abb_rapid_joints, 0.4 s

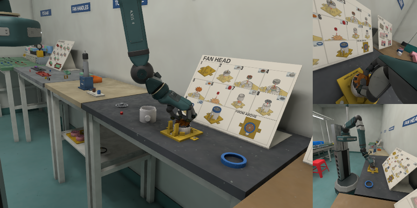R joints 13 70 100 -34 34, 634 -99 45, 27 28 -92, 77 -63 4, 4, tips 18 33 106, 19 59 108, 6 44 67. Torso joints 781. Base. Camera 321 -860 343, 26 93 -27, 97 -26 4
MoveAbsJ [12.9,69.6,99.8,-33.9,33.7], vmax, fine, tool0;
g_MoveTo 3.6;
Set_thumb [18.3,32.8,105.7];
Set_index [18.7,58.7,107.6];
Set_middle [6.5,44.0,67.1];
Set_torso [781.2];
Set_base [0.0,0.0,0.0];

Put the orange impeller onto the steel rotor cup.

MoveAbsJ [12.9,72.1,97.5,-33.7,33.7], vmax, fine, tool0;
g_MoveTo 0.2;
Set_thumb [17.6,36.8,104.4];
Set_index [18.7,53.8,105.3];
Set_middle [6.5,44.0,63.7];
Set_torso [780.3];
